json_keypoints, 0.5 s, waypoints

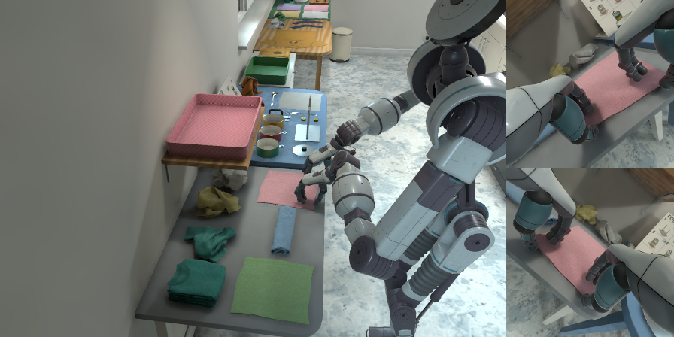R 425 -339 770, 6 -1 -100, 98 18 6, 32, tips 21 32 153, 30 84 155, 6 84 155. L 445 -177 767, 6 1 -100, -99 16 -6, 33, tips 21 -31 153, 30 -84 155, 6 -85 154. Base. Camera 456 1285 1892, 13 -82 -56, -99 -15 -1
{"right": {"points": [418.2, -337.8, 889.9, 399.7, -343.6, 768.6, 450.9, -334.1, 771.5], "thumb": [20.9, 31.7, 153.0], "index": [29.6, 84.1, 155.0], "middle": [5.8, 84.3, 154.8]}, "left": {"points": [437.7, -177.6, 886.5, 418.9, -172.5, 765.2, 470.9, -181.0, 768.2], "thumb": [21.0, -31.4, 153.0], "index": [29.6, -84.3, 154.8], "middle": [5.8, -84.9, 154.5]}, "base": [0.0, 0.0, 0.000]}

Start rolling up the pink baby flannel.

{"right": {"points": [417.8, -337.5, 881.9, 399.3, -343.4, 760.6, 450.5, -333.9, 763.5], "thumb": [21.0, 31.7, 153.1], "index": [29.5, 84.2, 154.9], "middle": [5.8, 84.4, 154.8]}, "left": {"points": [437.6, -177.3, 878.8, 418.7, -172.3, 757.5, 471.0, -180.9, 760.6], "thumb": [21.2, -30.9, 153.1], "index": [29.6, -84.4, 154.8], "middle": [5.8, -84.5, 154.4]}, "base": [-0.1, 0.0, 0.000]}
